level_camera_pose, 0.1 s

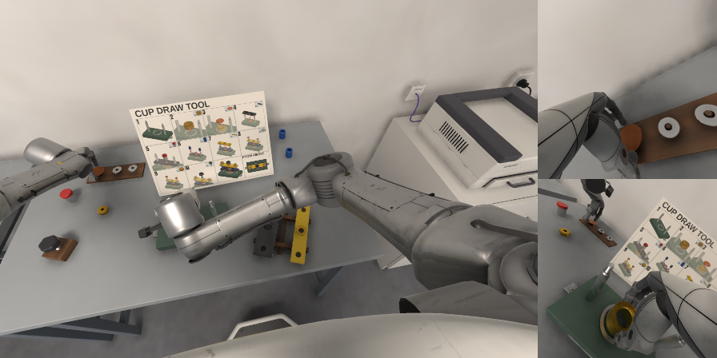R -237 635 329, 0 100 0, -34 0 94, 47, tips 13 17 134, 26 80 135, 7 80 135, -11 46 60. L -644 683 543, 0 100 -1, 43 -1 -90, 31, tips 14 -18 123, 17 -84 124, 7 -47 80, -11 -43 71. Base. Camera 1554, 0 80 60, 100 0 0
R441659332500600500466500594047t500500500i500500500m500500500r500500500 L339671386500600499543499410031t500500500i500500500m500500500r500500500 B500500500

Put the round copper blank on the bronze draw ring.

R441660332500600499467501594032t504546484i498475493m499477492 L339671386500600499543499410032t500501501
